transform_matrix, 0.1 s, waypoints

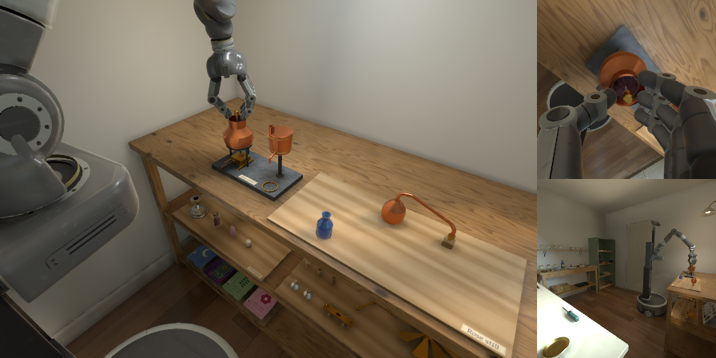R 623 50 211, 7 -7 -100, 56 -83 10, 26, tips 0 -26 176, 30 23 178, 0 24 178, -30 23 178. Camera -56 -449 572, 70 39 -60, 48 -87 -1
matrix: 0.829 0.556 0.067 0.623 0.560 -0.826 -0.071 0.050 0.016 0.097 -0.995 0.211; gripper: 0.026; thumb: 0.000 -0.026 0.176; index: 0.030 0.023 0.178; middle: 0.000 0.024 0.178; ring: -0.030 0.023 0.178

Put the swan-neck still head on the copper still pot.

matrix: 0.828 0.556 0.069 0.622 0.560 -0.826 -0.071 0.030 0.017 0.097 -0.995 0.247; gripper: 0.077; thumb: 0.000 -0.055 0.176; index: 0.030 0.052 0.178; middle: 0.000 0.052 0.178; ring: -0.030 0.052 0.178
